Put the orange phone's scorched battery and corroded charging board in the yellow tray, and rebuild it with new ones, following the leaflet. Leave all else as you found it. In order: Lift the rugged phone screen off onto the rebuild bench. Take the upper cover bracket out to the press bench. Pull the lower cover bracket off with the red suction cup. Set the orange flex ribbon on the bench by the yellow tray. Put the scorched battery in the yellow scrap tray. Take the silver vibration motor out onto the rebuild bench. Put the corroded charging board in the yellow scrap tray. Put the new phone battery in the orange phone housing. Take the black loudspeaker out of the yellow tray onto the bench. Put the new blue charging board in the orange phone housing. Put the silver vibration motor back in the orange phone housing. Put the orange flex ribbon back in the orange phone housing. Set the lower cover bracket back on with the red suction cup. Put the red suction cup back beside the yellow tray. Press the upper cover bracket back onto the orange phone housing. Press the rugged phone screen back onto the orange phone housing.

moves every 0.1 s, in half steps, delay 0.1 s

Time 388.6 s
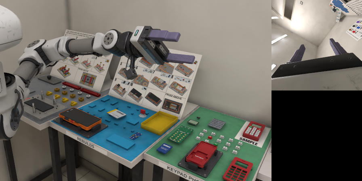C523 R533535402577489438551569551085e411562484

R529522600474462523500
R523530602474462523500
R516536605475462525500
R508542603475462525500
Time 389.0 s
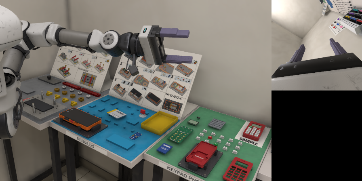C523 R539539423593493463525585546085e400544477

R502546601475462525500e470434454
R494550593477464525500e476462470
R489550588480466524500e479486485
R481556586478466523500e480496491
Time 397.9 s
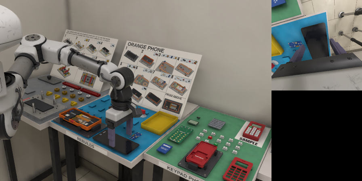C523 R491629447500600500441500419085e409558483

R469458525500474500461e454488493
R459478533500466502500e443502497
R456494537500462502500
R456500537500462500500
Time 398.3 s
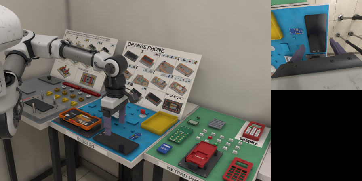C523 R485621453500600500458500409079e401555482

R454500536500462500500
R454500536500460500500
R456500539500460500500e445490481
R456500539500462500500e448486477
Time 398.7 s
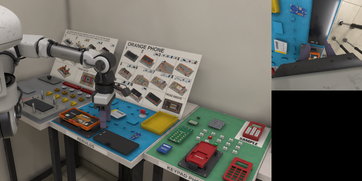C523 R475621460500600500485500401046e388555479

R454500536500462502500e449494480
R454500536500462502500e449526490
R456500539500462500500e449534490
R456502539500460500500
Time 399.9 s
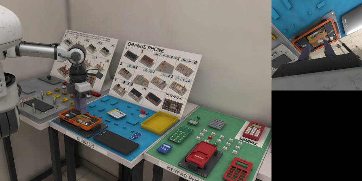C523 R447621484501600499563499423046e359557466

R459508535500464500500
R469520527500472500500
R479530518500482500500e491506494
R490524508
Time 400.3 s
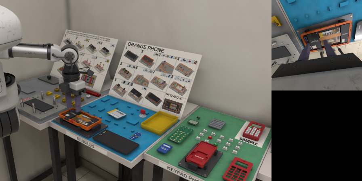C523 R439624490501600500579499439046e353558462

hold
hold
hold
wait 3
R500512500
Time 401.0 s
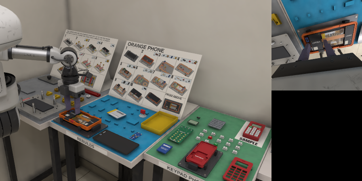C523 R438626491501600500580499440046e353558462

R500520502
R500520502500500502500
R500512502
R500506500
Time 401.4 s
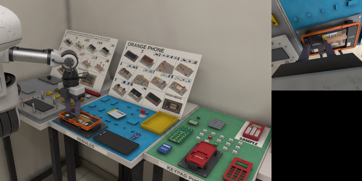C523 R438629491500600499580500440046e353560462

hold
hold
R500504500500500500484
hold
hold
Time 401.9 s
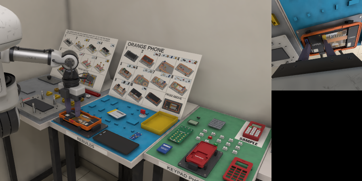C523 R438630491499600500580501440046e353560463

hold
hold
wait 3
R500496498
R500486500
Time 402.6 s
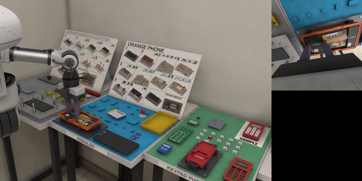C523 R438630491499600500580501440039e353559463

R501468502
R507460514
R520466544e527484517
R534478574e547492534
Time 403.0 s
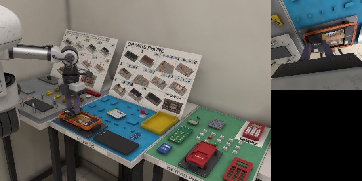C523 R439624492500600500580500440039e354558462

R543490595e561504546
R547498602e566512549
R547502602e571516548
R545510595e568516541
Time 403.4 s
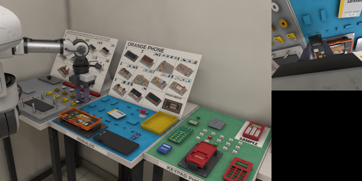C523 R447621510499600499580500441039e366558471

R533532570
R517554541
R506558516
R501548504
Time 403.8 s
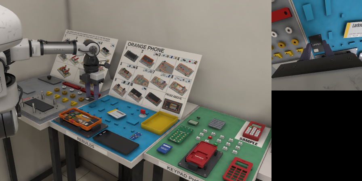C523 R454627524499600499580500441039e377563478

R500534500502500500500
R500522500
R500510500
hold
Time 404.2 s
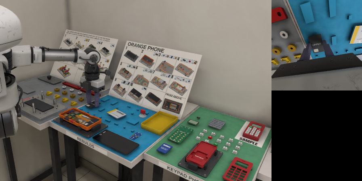C523 R454635525499600500580501440039e377567479

hold
R500502500500500500510
R500502500500500500508
hold
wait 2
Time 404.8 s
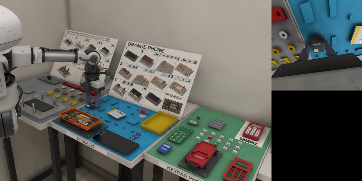C523 R454636525499600500580501440047e377568479

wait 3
R500490500
R500476500e499482496
R500454500e499472494
R502440499500504500500e505468495
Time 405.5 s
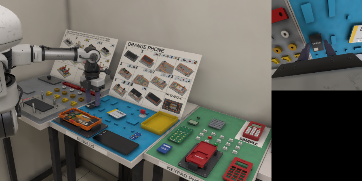C523 R454632525499600500580501440047e377566479

R518442492500514500500
R534458488500526500479
R547478485500534500500
R549492483500536500500
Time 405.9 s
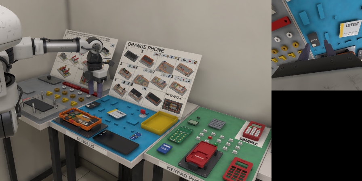C523 R458622523499600500572501431047e379561478

R551500484500536500500e536502513
R551500484500538500500e536500511
R552500482500538498500e536502511
R552500482500538498500
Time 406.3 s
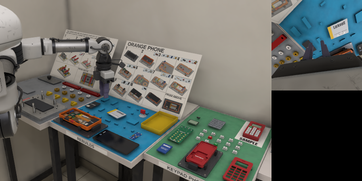C523 R469621520499600501551501414026e386562481

R551500484500538500500
R551500484500538500500
R552500482500536500500
R552500482500536500500e542500506
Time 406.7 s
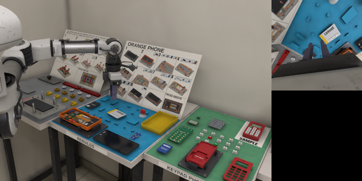C523 R480621516499600500526501403026e394563483

R552500482500538500500
R551500484500538498500
R549500483500538498500
R551500484500538500500
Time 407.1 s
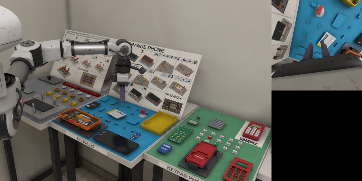C523 R491621512500600500499500400026e403564485

R551500484500536500500
R552500482500536500500e545502501
R550500481500538498500e543502500
R552500482500538498500e546504499
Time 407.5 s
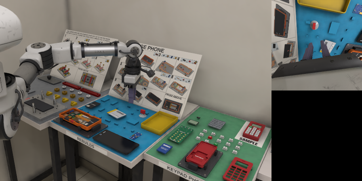C523 R501621509500600500473500404026e413566485

R549508483500536500500e548506497
R547516485500534500500
R533528490500524500500
R518536494500512498500
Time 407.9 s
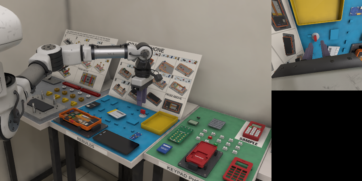C523 R511624505500600500449500414026e422567485

R506526499
R502510500500502500500
R500500500
hold
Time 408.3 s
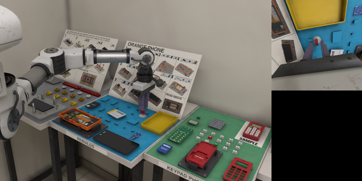C523 R513628505500600500446500416026e424570485

hold
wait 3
R500512502500502500500
R499524504500504500500
R499528504500504500500
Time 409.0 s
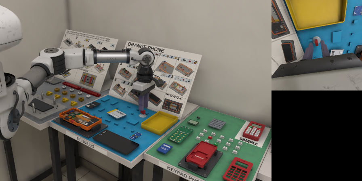C523 R512629505500600500446500416026e424571485

R500522502
R498512500
hold
R500500502
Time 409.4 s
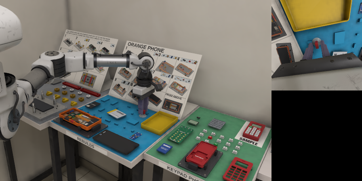C523 R512633505500600500444500417026e424573485

R500500500500502500474
R500500500
R500500500
hold
